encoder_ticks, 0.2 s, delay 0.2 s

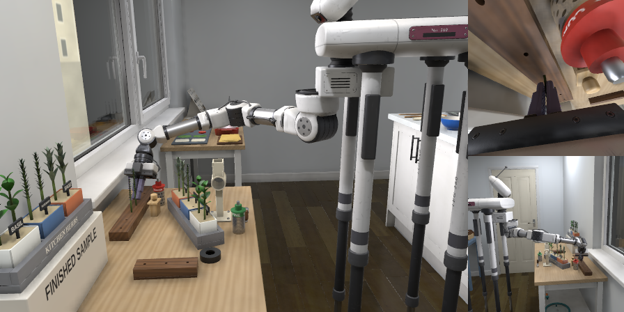R joints 45 92 -105 68 132 -64 -77, 866 -9 63, 4 57 -82, -100 7 0, 5. Torso joints 665. Base. Camera 320 1207 539, 15 -96 -25, -99 -15 -3
2565,3091,850,2823,3553,1317,1177,5,665,0,0,2048

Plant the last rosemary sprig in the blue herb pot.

2559,3120,881,2820,3574,1242,1135,6,666,0,0,2048
